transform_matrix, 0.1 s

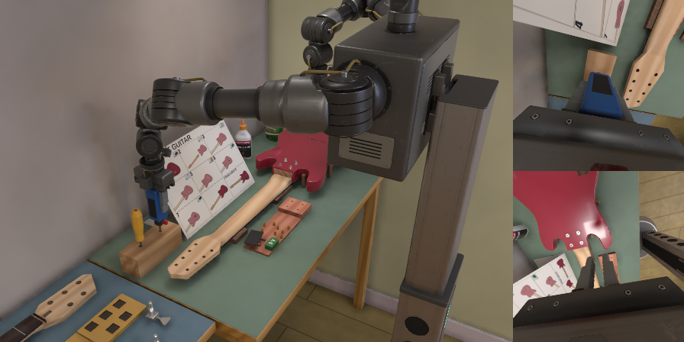R 390 -340 294, 0 0 -100, -100 1 0, 16. L 634 209 163, 0 0 -100, -100 2 0, 42. Base. Camera -230 1084 951, 45 -75 -49, -86 -51 -1
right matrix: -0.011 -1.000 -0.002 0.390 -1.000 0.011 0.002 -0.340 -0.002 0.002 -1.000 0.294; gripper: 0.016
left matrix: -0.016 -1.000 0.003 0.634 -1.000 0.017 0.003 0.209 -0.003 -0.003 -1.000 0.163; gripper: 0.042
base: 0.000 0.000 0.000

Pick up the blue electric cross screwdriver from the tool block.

right matrix: -0.011 -1.000 -0.002 0.390 -1.000 0.011 0.002 -0.340 -0.002 0.002 -1.000 0.295; gripper: 0.015
left matrix: -0.017 -1.000 0.001 0.633 -1.000 0.017 0.003 0.209 -0.003 -0.001 -1.000 0.179; gripper: 0.032
